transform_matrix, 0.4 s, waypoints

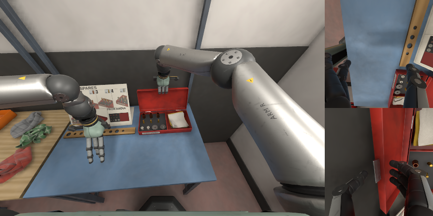R 778 3 229, 45 4 -89, -89 -7 -46, 51, tips 0 -35 145, 23 33 147, 0 33 147, -23 33 147. L 401 285 183, 0 1 -100, 100 9 1, 126, tips 0 76 145, 23 -102 129, 0 -74 146, -23 -102 129. Base. Head 0 45. Camera 137 3 669, 70 0 -71, 0 -100 0
right matrix: 0.082 -0.887 0.454 0.778 -0.997 -0.073 0.038 0.003 0.000 -0.456 -0.890 0.229; gripper: 0.051; thumb: 0.000 -0.035 0.145; index: 0.023 0.033 0.147; middle: 0.000 0.033 0.147; ring: -0.023 0.033 0.147
left matrix: -0.087 0.996 0.004 0.401 0.996 0.087 0.010 0.285 0.010 0.005 -1.000 0.183; gripper: 0.126; thumb: 0.000 0.076 0.145; index: 0.023 -0.102 0.129; middle: 0.000 -0.074 0.146; ring: -0.023 -0.102 0.129
base: 0.000 0.000 0.000
head: 0.000 0.785

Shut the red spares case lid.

right matrix: 0.082 -0.887 0.455 0.779 -0.997 -0.072 0.038 0.002 0.000 -0.457 -0.890 0.207; index: 0.023 0.034 0.147; middle: 0.000 0.034 0.147; ring: -0.023 0.034 0.147
left matrix: -0.087 0.996 0.004 0.401 0.996 0.087 0.011 0.285 0.010 0.005 -1.000 0.183; ring: -0.023 -0.103 0.129
